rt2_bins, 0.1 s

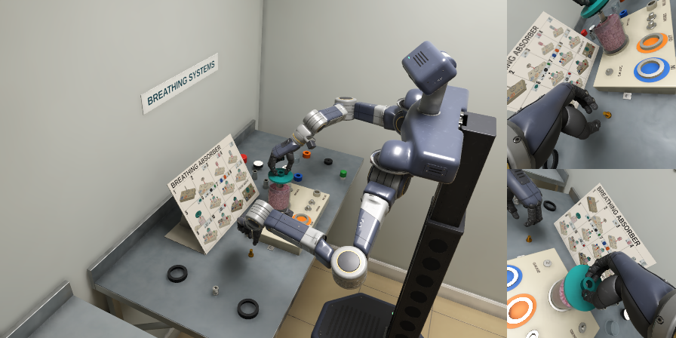R 483 41 1037, -1 0 -100, 87 50 -1, 21, tips 16 28 124, 23 65 125, 7 64 125, -10 43 56, -22 41 51. L 461 317 928, 0 0 -100, -64 77 0, 20, tips 15 -30 124, 24 -64 125, 6 -64 125, -10 -40 66, -21 -39 59. Base. Camera 23 1275 1928, 35 -75 -56, -90 -44 3

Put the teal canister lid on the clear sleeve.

0 128 128 125 128 128 128 239 128 128 128 128 128 128 128 128 128 128 128 128 128 128 128 128 128 128 128 128 128 203 128 128 128 128 128 128 128 128 128 128 128 128 128 128 128 128 128 128
